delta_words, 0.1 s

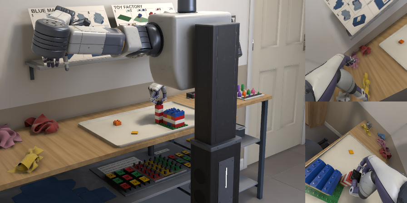R 17 544 1901, 1 100 0, -78 0 -62, 16, tips 17 25 107, 17 67 108, 6 45 62, -10 43 56, -22 42 51. L -375 261 1497, 0 100 0, 59 0 -81, 96, tips 15 12 123, 21 -106 124, 4 -106 125, -13 -107 122, -28 -104 102. Base. Camera 658, -1 27 96, 100 3 0

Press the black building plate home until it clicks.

R right 1 down 3 tipnear 2 tipright 2 close 15t500504498i501494497m500500500r500500500l500500500 L right 0 B500500500
